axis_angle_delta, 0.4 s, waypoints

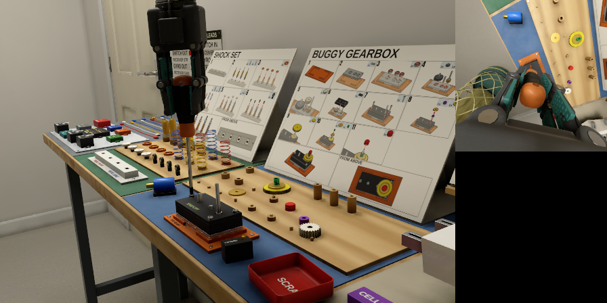R 728 -16 197, 0 0 -100, 51 -86 0, 30. Camera 213 -556 291, 73 64 -24, 65 -76 -6

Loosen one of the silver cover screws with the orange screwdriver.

position: 0.0 0.1 0.7; rotation: 0.02 0.02 -1.00 9.9; gripper: 2.1
